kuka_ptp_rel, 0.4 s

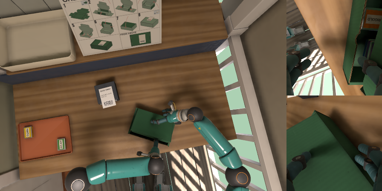R joints 101 39 -78 56 -55 63 -93, 628 -5 95, -4 62 -79, 49 -68 -55, 87, tips 0 -54 146, 12 53 147, -12 48 147. L joints 115 45 -90 109 -89 74 75, 444 28 92, 8 -1 -100, 97 -24 8, 90, tips 0 54 146, 12 -53 146, -12 -53 146. Torso joints 422. Base. Camera 601 95 1089, 14 -1 -99, 2 -100 1

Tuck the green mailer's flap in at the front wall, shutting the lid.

R: PTP_REL {A1 0.52, A2 -1.23, A3 -0.59, A4 -1.33, A5 -1.08, A6 1.74, A7 -2.63}
R: GRIP(87.9)
R: SET_middle({middle_x 0.0, middle_y 4.3, middle_z -0.1})
L: PTP_REL {A1 -0.61, A2 2.59, A3 -2.05, A4 8.86, A5 -12.43, A6 -2.73, A7 9.53}
L: GRIP(93.8)
